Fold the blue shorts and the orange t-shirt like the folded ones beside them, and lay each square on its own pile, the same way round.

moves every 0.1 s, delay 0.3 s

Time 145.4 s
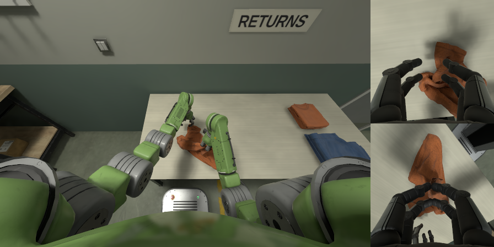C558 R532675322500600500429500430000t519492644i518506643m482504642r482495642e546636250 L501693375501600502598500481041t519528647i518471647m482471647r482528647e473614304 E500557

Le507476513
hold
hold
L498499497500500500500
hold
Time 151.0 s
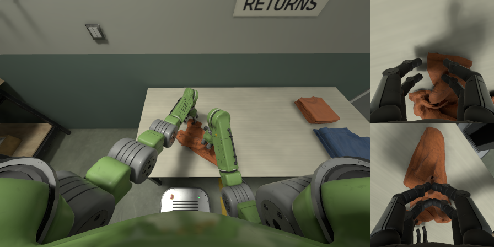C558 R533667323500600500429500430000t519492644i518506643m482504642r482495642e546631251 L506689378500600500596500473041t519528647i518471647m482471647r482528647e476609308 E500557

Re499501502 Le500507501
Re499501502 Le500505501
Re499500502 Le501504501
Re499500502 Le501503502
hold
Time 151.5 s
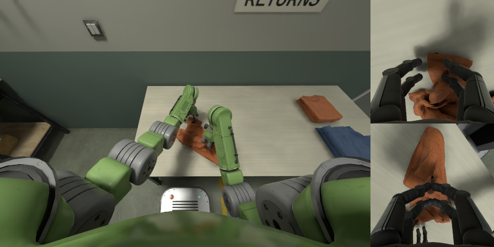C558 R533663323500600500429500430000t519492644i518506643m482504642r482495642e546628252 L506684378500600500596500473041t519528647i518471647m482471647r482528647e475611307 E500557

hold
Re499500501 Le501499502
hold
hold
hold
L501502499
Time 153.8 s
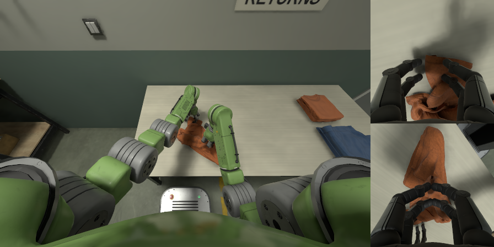C558 R532662323500600500429500430000t519492644i518506643m482504642r482495642e546627252 L507685378500600500596500473041t519528647i518471647m482471647r482528647e476609308 E500557

L499501499
L499502499
L499502498
L500502498
L500502498
L499502499
L499502499
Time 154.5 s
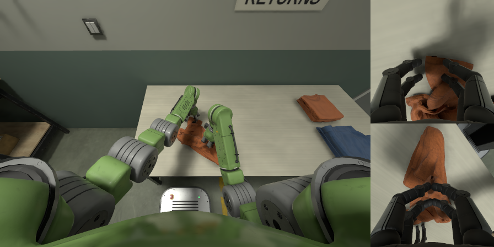C558 R532662323500600500429500430000t519492644i518506643m482504642r482495642e546627252 L507687378500600500596500473041t519528647i518471647m482471647r482528647e477609309 E500557

L499502499
L499502498
hold
hold
hold
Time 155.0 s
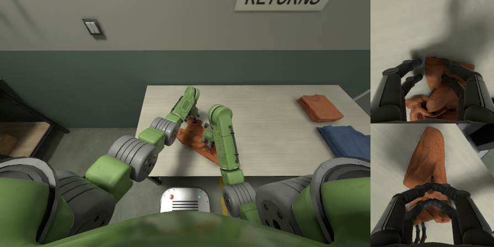C557 R532662323500600500429500430000t519492644i518506643m482504642r482495642e546627252 L508688379501600500596500473041t519528647i518471647m482471647r482528647e477608309 E500557

hold
hold
Lt499500500
hold
Lr500501500
L499502498500500501500
hold
hold
L498501498t501500500
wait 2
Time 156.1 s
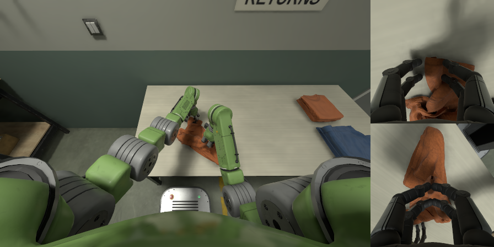C557 R532662323500600500429500430000t519492644i518506643m482504642r482495642e546627252 L508688379500600500596500473041t518528647i518471647m482471647r482528646e477607310 E500557

hold
L499502498
Lt500501500r500501501
hold
Lt500499500i500501500m500501500r500500501
Lt500487497i500519495m500519495r500482496
Lt500475491i500536485m500535486r500465486
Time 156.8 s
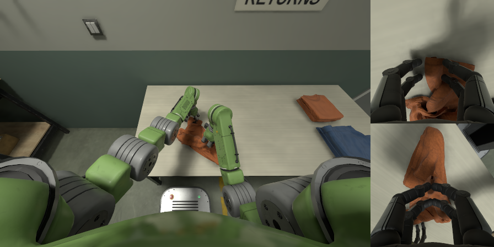C557 R532662323500600500429500430000t519492644i518506643m482504642r482495642e546627252 L508688379500600500596500473041t519528646i518471647m482471647r482528646e477607310 E500557

Lt500467485i500544476m500544476r500456476
Lt500475488i500532482m500532482r500468481
Lt500485494i500518492m500521491r500479490
L499500498t500491498i500511497m500513496r500486496
Lt500496500i500504500m500506500r500493499
L499501498t500498501i500501502m500503501r500496500
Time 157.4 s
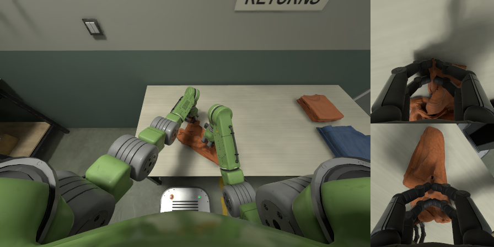C558 R532662323500600500429500430000t519492644i518506643m482504642r482495642e546627252 L507689378500600500596500473000t519510642i518494640m482492641r482509641e477607309 E500557

Lt500499501i500499502m500501501r500498501
L499502498t500500501i500498502m500500501r500500501
Lt500501501m500499501
Li500498501m500499501r500501501
Lt500504502i500496502m500496502r500504502
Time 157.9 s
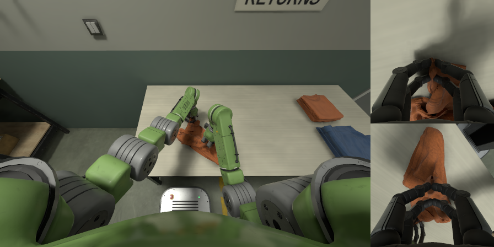C557 R532662323500600500429500430000t519492644i518506643m482504642r482495642e546627252 L508688379500600501596500473003t519510644i518491644m482491644r482510644e477607310 E500557

L498502498t500507502i500493502m500493502r500507502
Lt500508502i500492502m500492502r500508502
L499502497t500508502i500492502m500492502r500508502
L499502497t500507502i500493502m500493502r500508502
Lt500499500i500503500m500504499r500497500
Lt500487495i500519493m500520492r500481493
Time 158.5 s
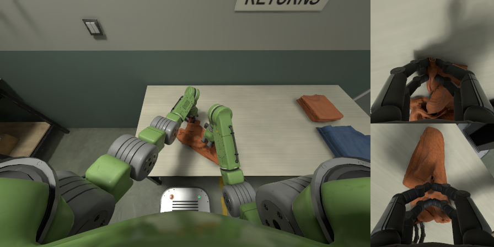C557 R532662323500600500429500430000t519492644i518506643m482504642r482495642e546627252 L508688379500600501596500473015t518516646i518484646m482485646r482515645e477607310 E500557

Lt500475488i500534482m500534481r500466482
Lt500473485i500536476m500536476r500464476
Lt500475485i500534476m500536475r500464475
Li500535476
Lm500536475
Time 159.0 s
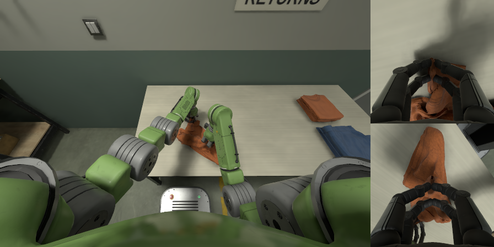C557 R532662323500600500429500430000t519492644i518506643m482504642r482495642e546627252 L508688379500600500596500473001t518509643i518492643m482491643r482509643e477607310 E500557

L499501498i500535475
L499502498t500475485
hold
hold
Lr500464475
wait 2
L498501498m500537475
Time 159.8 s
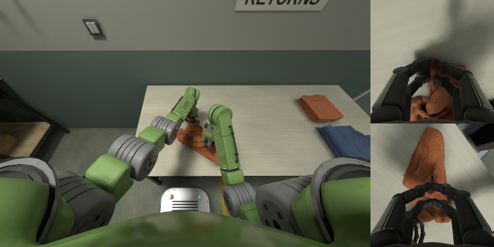C557 R532662323500600500429500430000t519492644i518506643m482504642r482495642e546627252 L508689379500600500596500473001t518509643i518492643m482492643r482508643e477607310 E500557

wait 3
R500498499 L499499498
R500492499e500492501 L499494498e500491501
R499485499e500484501 L499486498e500482501
R499477499e500478501 L499477498e500478500
R499472498e500474502 L499472497e499480499
R499473499e500474502 L499472498e499479500
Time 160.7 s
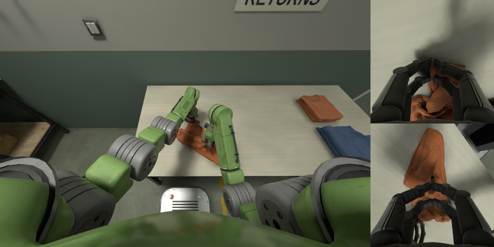C558 R533661323500600500429500430000t519492644i518506643m482504642r482495642e546626251 L508689378500600500596500473001t518509643i518492643m482492644r482509643e477607309 E500557

R499476499e500477502 L498475498i500536475e500478501
R500479499e500479502 L498478499e500476502
R500479499e500480501 L499479499e500476502
R499478499e500479501 L499478499e500477501
R499479499e500479502 L499478498e500477501
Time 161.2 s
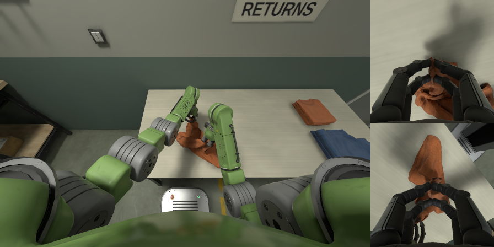C557 R533660323500600500429500430000t519492644i518506643m482504642r482495642e546625252 L507687378500600500596500473001t518509643i518492643m482492644r482509643e477608309 E500557

R499481498e500481501 L499480498e501475502
R500485499e500484501 L499484498e501473504
R500492499 L499491498e501483504
hold
hold
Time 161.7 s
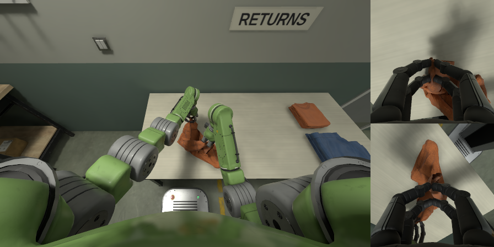C558 R533661323500600500429500430000t519492644i518506643m482504642r482495642e546626252 L507689378500600500596500473001t518509643i518492643m482492644r482509643e477607310 E500557

hold
hold
hold
hold
hold
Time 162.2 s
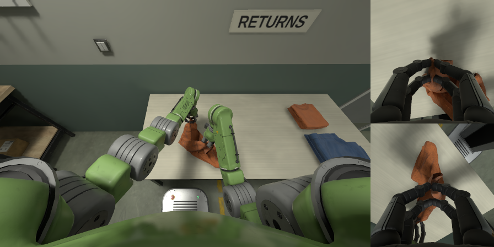C558 R533662322500600500429500430000t519492644i518506643m482504642r482495642e546627251 L507689378500600500596500473001t518509643i518492643m482492644r482509643e477607309 E500557

R502495504503498499500 L493489498502494499500
R505491510507495499500 L486478497504488498500
R506488512508493499500e500498500 L482474495504485498500
R505487511508493498500e501495499 L483474495504484499500
R505488511508493498500 L483474496504484499500
R506488512509493499500 L484475495504485499500
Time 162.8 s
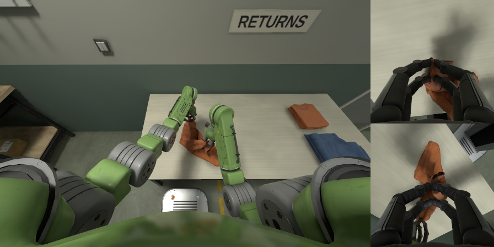C558 R535659326501600507433506426000t519492644i518506643m482504642r482495642e546627251 L503683378502600504599499486001t518509643i518492643m482492644r482509643e472617303 E500557

R506486513509493499500 L484474496505485498500
R506486512508494498500 L484475497504485498500
R505486512508494498500 L484475497504485499500
R505485512509493498500 L485475497504485499500
R504484511509493498500 L485475496504485498500
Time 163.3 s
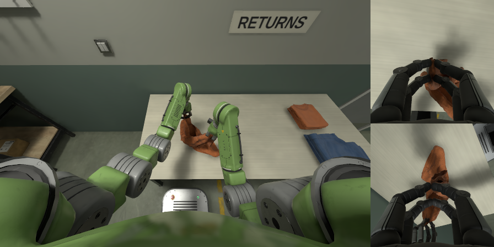C558 R537654333501598521443518420000t519492644i518506642m482504642r482495642e546628252 L496671376503599513599496512001t518509643i518492643m482492644r482509643e468623298 E500557

R504484511508494498500 L485474497505485498500
R504484512507495498500 L484474497506486497500
R504483513507495497500 L484475497506487495500
R504482513507495497500 L484476496507488494500
R503481513506495497500 L484476496507488494500
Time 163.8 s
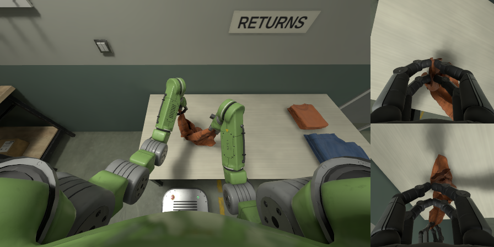C557 R540645341501593536454533418000t519492644i518506642m482504642r482495642e546628254 L487656376502597524591488540000t518509643i518492643m482492644r482509643e464627293 E500557

R503480513506495497500 L484476496507487495500
R503480512507495497500 L485475497507487495500e494505497
R504480512507496497500 L485476497507487494500e494505497
R504479513507496497500 L485475497507487494500e494503497
R503478513506495497500 L485475497507488495500e495501497
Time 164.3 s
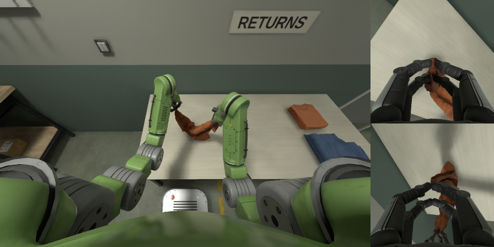C557 R543635349502588547463545418000t519492644i518506642m482504642r482495642e546627259 L479643375505593537578473557000t518509643i518493643m482492644r482509643e460629290 E500557

R503478512506495497500 L485475497508488495500e496501498
R503478512507495497500e500493509 L486475497508487494500e496501499
R503477512507496497500 L487474497507487494500e497500501
R503477511507496497500 L487473497507487494500
R503476511507495497500 L487473498508488494500
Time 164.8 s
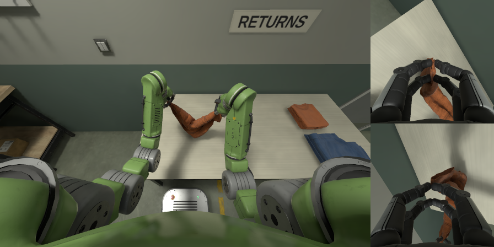C558 R545623357503582557473556421000t519492644i518506642m482504642r482495642e546624264 L471629374505586551559456568000t518509644i518493643m482492644r482509643e457630288 E500557

R502476510506496497500 L488472498507489494500
R502475509506497497500 L488471499507491494500
R502474509506497497500 L488470499507492493500
R503474509506497497500 L488469499507493493500
R503473509506497497500 L489468499507493493500
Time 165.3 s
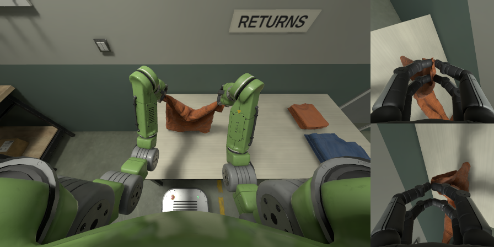C558 R546612363502576565481564426000t519492644i518505642m482504642r482495642e546621269 L465616374503579562541443571000t518509644i518493643m482492644r482509643e456629289 E500557

R502472509507497497500 L489468500507493493500
R502471509506497497500 L490468500506493492500
R502470508506497497500 L490467501507493492500r500463474
R502470508506498497500 L490466501507493493500
R502470507506498497500 L490466501507493493500
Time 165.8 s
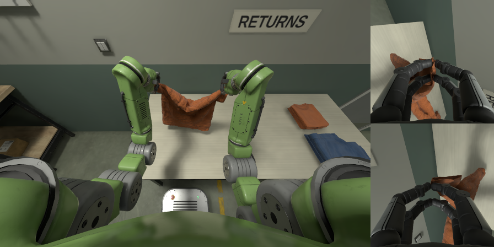C558 R547597369502568573489573433000t519492644i518505642m482504642r482495642e547617275 L459600375504570571523430567000t518509644i518493643m482492644r482509644e454625293 E500557

R502468507507497497500 L491465501507493493500
R502470506506497497500 L492467501506493493500t501474484
R501481503504499498500 L495478500504496496500
L498491499502498498500
hold
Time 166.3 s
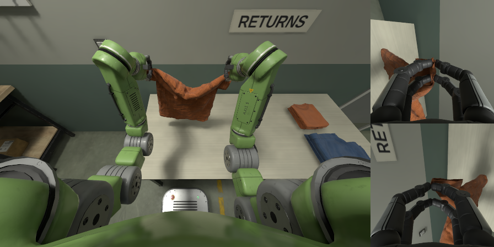C558 R549580374502559581497581441000t519492644i518505642m482504642r482495642e547609284 L454580376502559580503420559000t518509644i518493643m482492644r482509644e451616301 E500557

hold
hold
hold
hold
R500499498 L501500498
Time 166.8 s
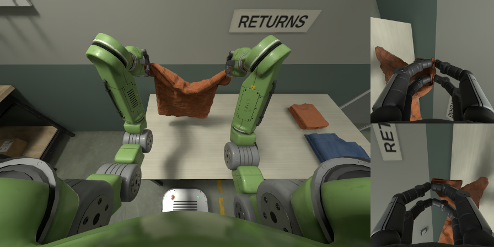C558 R549578374502558581498582442000t519492644i518505642m482504642r482495642e547608284 L453578376502558581501419558000t518509644i518493643m482492644r482509644e451615302 E500557

hold
L500499498
hold
hold
hold
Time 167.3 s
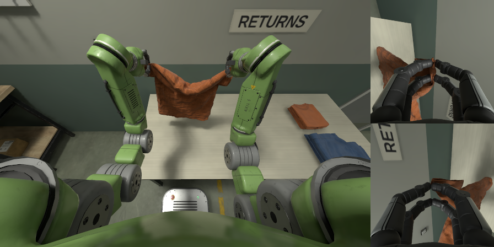C558 R549578374502558581498581442000t519492644i518505642m482504642r482495642e547608284 L454578376502558581501419558000t518509644i518493643m482492644r482509644e451615302 E500557

E500497
E500485
L500499498 E500469
E500462
E500471
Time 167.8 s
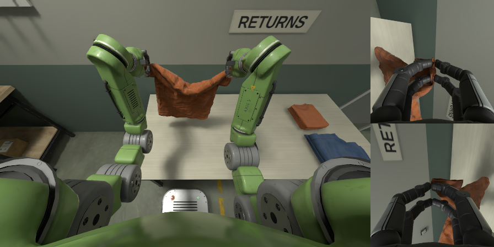C557 R549578374502558581498581442000t519492644i518505642m482504642r482495642e547609284 L453579376502558581501419558000t518509644i518493643m482492644r482509644e451615302 E500556

hold
hold
hold
hold
hold
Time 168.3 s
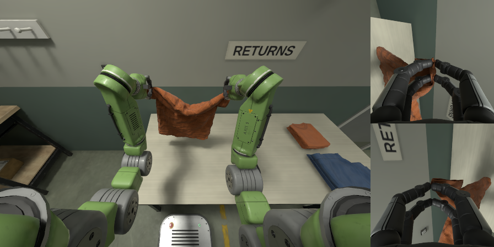C549 R549581372502558581498581442000t519492644i518505642m482504642r482495642e547611282 L453581374502558581501419558000t518509644i518493643m482492644r482509644e451618300 E500549

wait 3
R502499498 L498499499
R504499498 L496499499
R505500499500499499500 L495499499
R505500499 L495499498
R505499499 L495499499500500501500
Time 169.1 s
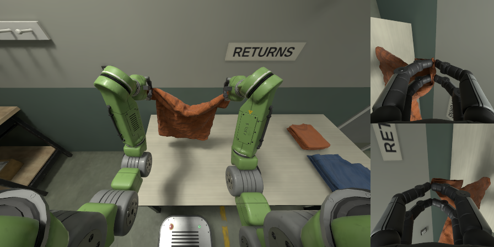C549 R549581372502558581498581442000t519492644i518505642m482504642r482495642e547611282 L453581374502558581501419558000t518509644i518493643m482492644r482509644e451618300 E500549

R506499498 L495499499
R506499498 L495499499
R505499498 L496499499
hold
L499498498
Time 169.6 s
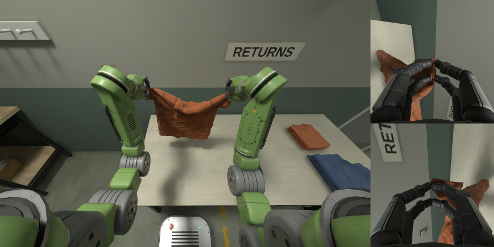C549 R552581372502558581499581442000t519492644i518505642m482504642r482495642e549611282 L450581374502558581502419558000t518509644i518493643m482492644r482509644e449618300 E500549

hold
hold
hold
hold
B500497500
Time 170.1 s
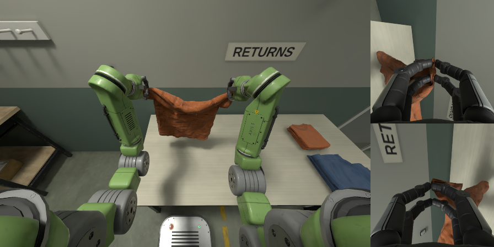C549 R553581372502558581499581442000t519492644i518505642m482504642r482495642e549611282 L449581375502558581502419558000t518509644i518493643m482492644r482509644e448618300 E500549

B500490500
B500481499
B500471499
R508501499 B499463499
B499455499
B499449498
B500445498
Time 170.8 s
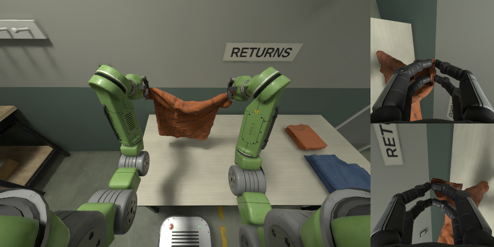C549 R554581372503558581499581442000t519492644i518505642m482504642r482495642e555611282 L450581375502558581501419558000t518509644i518493643m482492644r482509644e454617300 E500549

B500441498
B500439499
B499438499
B499439498
B499440498
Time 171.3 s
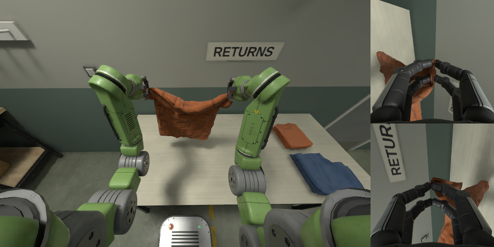C549 R553581372502558581499581442000t519492644i518505642m482504642r482495642e553611282 L449581375502558581502419558000t518509644i518493643m482492644r482509644e452618300 E500549

B500443498
B500448498
B499455498
B499462499
L494500498 B500470500
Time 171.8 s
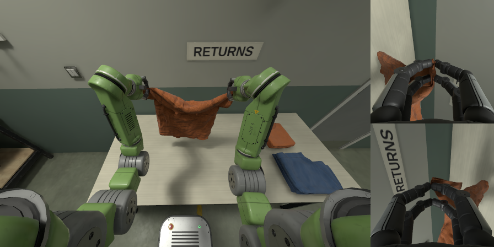C549 R553581372502558581499581442000t519492644i518505642m482504642r482495642e551611282 L449581375501558581502419558000t518509644i518493643m482492644r482509644e450618300 E500549

B500478500
B500487499
hold
hold
hold
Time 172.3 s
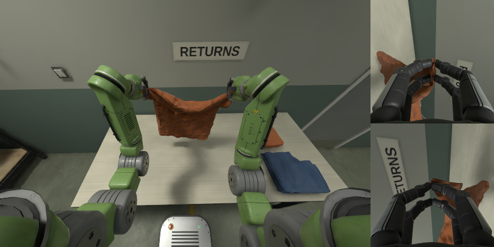C549 R552581372502558581499581442000t519492644i518505642m482504642r482495642e548611282 L449581375501558581502419558000t518509644i518493643m482492644r482509644e447618300 E500549

hold
hold
hold
hold
hold
